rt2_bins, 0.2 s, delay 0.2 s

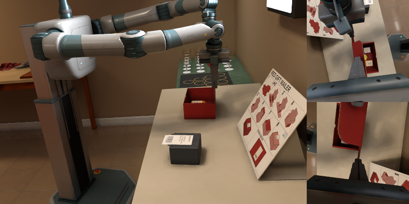R 792 -41 193, -3 13 -99, 99 10 -2, 2. L 759 94 296, 2 -22 -97, -99 -10 0, 0. Base. Camera 948 -1344 632, -31 88 -36, 95 29 -11

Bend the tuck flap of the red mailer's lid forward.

0 128 128 128 128 128 128 255 127 168 124 132 129 128 252 128 128 128
